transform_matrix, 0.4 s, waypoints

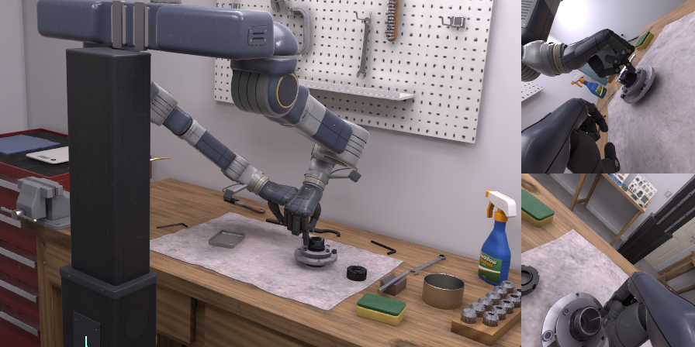R 461 -84 69, 0 -1 -100, -100 -7 0, 0, tips 21 44 80, 18 48 125, 6 43 74, -10 40 66, -22 39 60. L 572 21 56, 30 -41 -86, 9 91 -41, 8, tips 17 -31 106, 18 -64 107, 7 -44 74, -10 -40 66, -21 -39 59. Base. Camera -932 -956 677, 78 57 -26, 60 -80 4
right matrix: 0.072 -0.997 0.001 0.461 -0.997 -0.072 -0.006 -0.084 0.006 0.000 -1.000 0.069; gripper: 0.000; thumb: 0.021 0.044 0.080; index: 0.018 0.048 0.125; middle: 0.006 0.043 0.074; ring: -0.010 0.040 0.066; little: -0.022 0.039 0.060
left matrix: -0.948 0.090 0.304 0.572 -0.047 0.909 -0.415 0.021 -0.313 -0.408 -0.858 0.056; gripper: 0.008; thumb: 0.017 -0.031 0.106; index: 0.018 -0.064 0.107; middle: 0.007 -0.044 0.074; ring: -0.010 -0.040 0.066; little: -0.021 -0.039 0.059
base: 0.000 0.000 0.000

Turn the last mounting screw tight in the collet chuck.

right matrix: 0.071 -0.997 0.000 0.460 -0.997 -0.071 -0.005 -0.084 0.005 0.000 -1.000 0.063; index: 0.017 0.048 0.125; middle: 0.006 0.043 0.075
left matrix: -0.948 0.090 0.304 0.572 -0.047 0.909 -0.414 0.021 -0.314 -0.407 -0.858 0.056
